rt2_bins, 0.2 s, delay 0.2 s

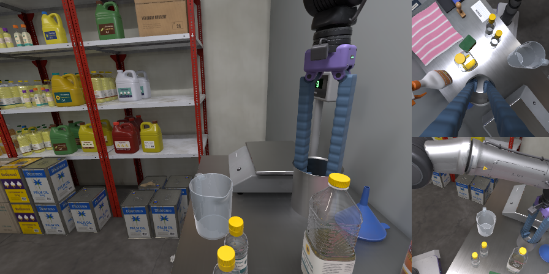R 898 -296 160, 0 -1 -100, 0 100 -1, 25. Camera 440 -452 427, 60 74 -30, 76 -64 -6

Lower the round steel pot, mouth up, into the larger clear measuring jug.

0 113 147 154 128 128 128 198
